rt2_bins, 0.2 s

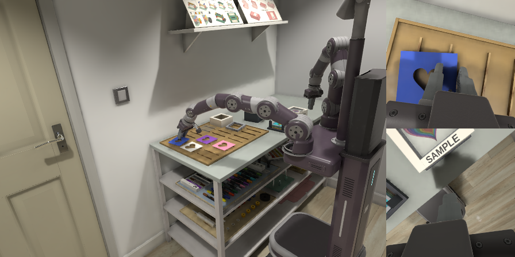R 270 -372 914, 9 -5 -99, -48 -88 0, 0. L 727 351 838, 56 3 -83, 6 -100 0, 26. Base. Camera -432 1190 1445, 72 -58 -37, -65 -75 -8

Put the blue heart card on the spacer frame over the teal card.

0 128 128 128 128 128 128 255 128 128 124 128 128 128 188 128 128 128
